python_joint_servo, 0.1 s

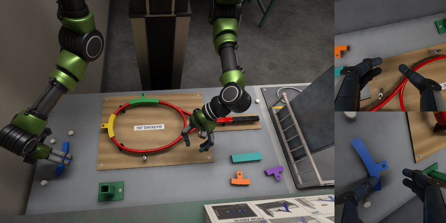R joints 33 5 76 -18 -75 -104, 423 -420 61, 10 36 -93, 24 90 37, 50, tips 0 -34 146, 12 33 146, -12 33 147. L joints -4 -17 105 47 -79 58, 421 100 142, 44 -16 -88, -34 -94 0, 34, tips 0 26 146, 12 -25 147, -12 -25 147. Torso joints 845. Base. Camera 629 -35 825, -46 5 -89, 7 100 2
right.servo_j([0.569, 0.081, 1.325, -0.311, -1.316, -1.807])
right.gripper.move(0.050)
right.move_thumb(0.000, -0.034, 0.146)
right.move_index(0.012, 0.033, 0.146)
right.move_middle(-0.012, 0.033, 0.147)
left.servo_j([-0.070, -0.300, 1.834, 0.819, -1.372, 1.017])
left.gripper.move(0.034)
left.move_thumb(0.000, 0.026, 0.146)
left.move_index(0.012, -0.025, 0.147)
left.move_middle(-0.012, -0.025, 0.147)
torso.move(0.845)
base.move(0.000, 0.000, 0.000)

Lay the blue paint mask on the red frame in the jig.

right.servo_j([0.602, 0.169, 1.205, -0.320, -1.266, -1.844])
right.move_index(0.012, 0.034, 0.146)
left.servo_j([-0.070, -0.302, 1.836, 0.820, -1.372, 1.016])
left.move_thumb(0.000, 0.025, 0.146)
left.move_index(0.012, -0.024, 0.147)
